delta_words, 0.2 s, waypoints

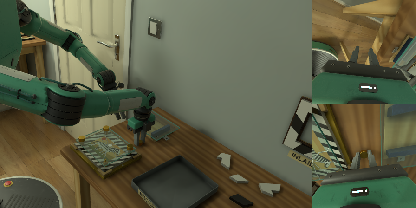R 0 711 922, 0 100 0, 71 0 70, 24. L -104 755 1165, 41 86 -30, 69 -51 -51, 30. Base. Camera 1529, 5 49 87, 100 -10 0

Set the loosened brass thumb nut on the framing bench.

R down 4 away 1 close 24 L right 0 B500500500
